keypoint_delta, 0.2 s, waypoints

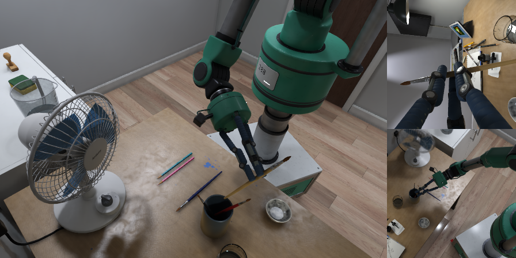R 176 471 340, 34 27 -90, -79 61 -11, 16. Camera 1492, 5 71 71, 100 -7 0

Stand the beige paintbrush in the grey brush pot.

R502503501487503496513484499
